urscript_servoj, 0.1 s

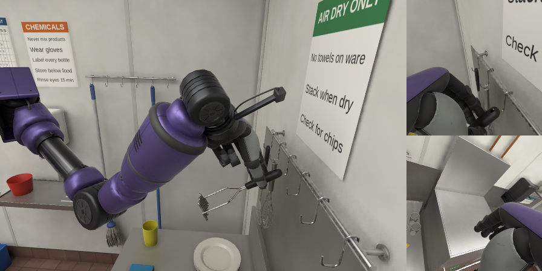R joints 129 10 -74 95 -87 106 -95, 559 56 1795, 0 0 -100, 100 0 0, 168, tips 26 -19 216, 37 182 218, 7 183 219, -22 184 213, -49 181 180. L joints 60 12 16 83 -62 -116 83, 762 835 1494, 32 33 -89, 71 -70 -1, 19, tips 26 -57 217, 42 -103 220, 11 -101 219, -17 -75 98, -39 -73 89. Torso joints 792. Camera 1085 322 1825, -70 63 -34, 66 75 2
servoj([2.2599, 0.1818, -1.2984, 1.6579, -1.5180, 1.8454, -1.6535]) # right
rq_move(0) # right
set_thumb([0.026, -0.019, 0.216]) # right
set_index([0.037, 0.182, 0.218]) # right
set_middle([0.007, 0.183, 0.219]) # right
set_ring([-0.022, 0.184, 0.213]) # right
set_little([-0.049, 0.181, 0.180]) # right
servoj([1.0423, 0.2135, 0.2828, 1.4432, -1.0885, -2.0305, 1.4452]) # left
rq_move(226) # left
set_thumb([0.026, -0.057, 0.217]) # left
set_index([0.042, -0.103, 0.220]) # left
set_middle([0.011, -0.101, 0.219]) # left
set_ring([-0.017, -0.075, 0.098]) # left
set_little([-0.039, -0.073, 0.089]) # left
set_torso([0.792])

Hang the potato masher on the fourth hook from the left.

servoj([2.2610, 0.1802, -1.2982, 1.6537, -1.5161, 1.8475, -1.6566]) # right
set_thumb([0.026, -0.018, 0.216]) # right
servoj([1.1569, 0.1719, 0.3776, 1.3221, -1.2076, -2.0345, 1.3301]) # left
rq_move(248) # left
set_thumb([0.032, -0.090, 0.205]) # left
set_index([0.039, -0.085, 0.214]) # left
set_middle([0.010, -0.085, 0.212]) # left
set_ring([-0.018, -0.075, 0.098]) # left
set_little([-0.038, -0.073, 0.089]) # left
